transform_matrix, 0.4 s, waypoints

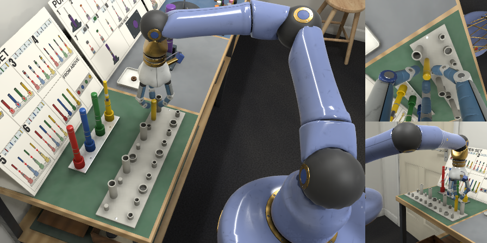R 502 -235 86, 1 0 -100, -51 86 -1, 27, tips 0 -22 147, 19 11 147, -18 11 146. Base. Camera 257 420 801, 15 -64 -75, -95 -31 7
matrix: -0.863 -0.505 0.009 0.502 -0.505 0.863 -0.002 -0.235 -0.007 -0.006 -1.000 0.086; gripper: 0.027; thumb: 0.000 -0.022 0.147; index: 0.019 0.011 0.147; middle: -0.018 0.011 0.146
base: 0.000 0.000 0.000

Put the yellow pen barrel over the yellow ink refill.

matrix: -0.864 -0.504 0.011 0.502 -0.504 0.864 -0.002 -0.234 -0.009 -0.008 -1.000 0.083; index: 0.019 0.010 0.147
